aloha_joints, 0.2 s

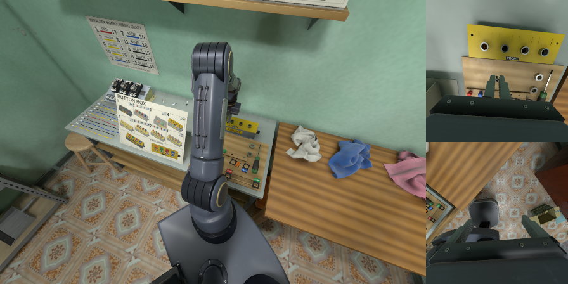R joints 3 2 15 97 -20 86 14, 375 -240 1176, 0 0 -100, 0 -100 0, 110. L joints 34 29 -14 90 -10 48 0, 377 533 920, 0 -1 -100, 64 -77 1, 8. Torso joints 554. Base. Head 60 55. Camera 8 63 1557, 29 49 -82, 86 -50 0
[0.588, 0.504, -0.240, 1.568, -0.166, 0.845, 0.007, 0.07, 0.048, 0.036, 0.258, 1.689, -0.351, 1.497, 0.252, 1.00, 0.554, 0.000, 0.000, 0.000, 1.043, 0.964]

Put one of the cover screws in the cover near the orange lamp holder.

[0.690, 0.608, -0.221, 1.332, -0.120, 0.952, -0.102, 0.06, 0.048, 0.037, 0.258, 1.689, -0.352, 1.497, 0.252, 1.00, 0.554, 0.000, 0.000, 0.000, 1.043, 0.964]
